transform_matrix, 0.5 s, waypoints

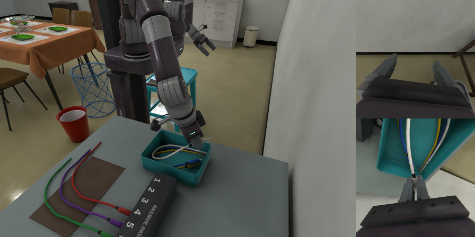R 421 -444 108, 24 29 -93, -63 77 8, 12. L 208 463 100, 79 -4 -61, -14 -98 -11, 94. Base. Camera 552 -912 559, -31 74 -59, 92 39 0
right matrix: -0.738 -0.629 0.243 0.421 -0.564 0.774 0.288 -0.444 -0.369 0.076 -0.926 0.108; gripper: 0.012
left matrix: 0.599 -0.139 0.789 0.208 -0.171 -0.984 -0.044 0.463 0.782 -0.108 -0.613 0.100; gripper: 0.094
base: 0.000 0.000 0.000

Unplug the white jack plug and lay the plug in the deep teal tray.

right matrix: -0.536 -0.835 0.122 0.412 -0.810 0.550 0.204 -0.461 -0.238 0.010 -0.971 0.053; gripper: 0.000
left matrix: 0.599 -0.140 0.788 0.208 -0.171 -0.984 -0.044 0.463 0.782 -0.109 -0.614 0.100
